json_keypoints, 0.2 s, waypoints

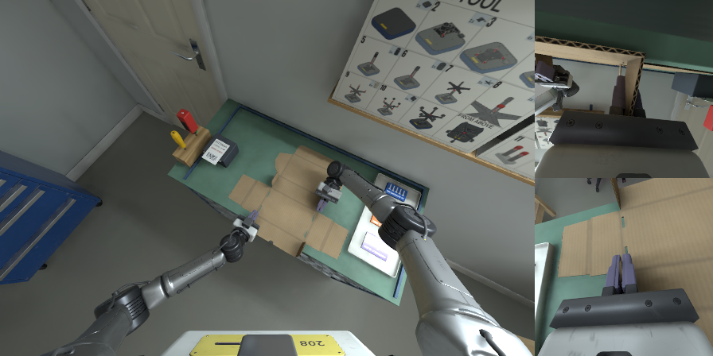R 392 -223 43, -77 41 -50, 49 87 -4, 2. L 363 54 44, 76 -41 -50, 49 87 4, 2. Base. Head 0 69. Camera 216 0 852, 36 0 -93, 0 -100 0
{"right": {"points": [484.4, -272.0, 103.0, 387.0, -232.7, 43.9, 397.9, -213.4, 43.0]}, "left": {"points": [271.4, 103.2, 103.8, 368.4, 63.8, 44.0, 357.5, 44.4, 43.2]}, "base": [0.0, 0.0, 0.000], "head": [-0.002, 1.201]}

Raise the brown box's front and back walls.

{"right": {"points": [477.1, -266.5, 109.1, 383.7, -229.0, 43.0, 393.4, -211.5, 42.2]}, "left": {"points": [278.3, 98.4, 110.6, 371.2, 61.1, 43.7, 361.4, 43.4, 42.9]}}
